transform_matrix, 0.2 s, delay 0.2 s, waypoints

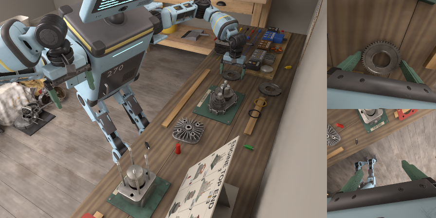R 319 -343 345, 0 0 -100, 0 -100 0, 110. L 413 517 14, -1 1 -100, -98 -22 1, 110. Base. Camera 943 -574 800, -53 52 -67, 73 68 -5
right matrix: 1.000 0.000 0.001 0.319 0.000 -1.000 0.000 -0.343 0.001 0.000 -1.000 0.345; gripper: 0.110
left matrix: 0.219 -0.976 -0.011 0.413 -0.976 -0.219 0.007 0.517 -0.009 0.009 -1.000 0.014; gripper: 0.110
base: 0.000 0.000 0.000

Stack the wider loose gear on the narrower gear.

right matrix: 1.000 0.000 0.000 0.319 0.000 -1.000 0.000 -0.343 0.000 0.000 -1.000 0.344
left matrix: 0.218 -0.976 -0.009 0.413 -0.976 -0.218 0.005 0.517 -0.007 0.007 -1.000 0.015; gripper: 0.087
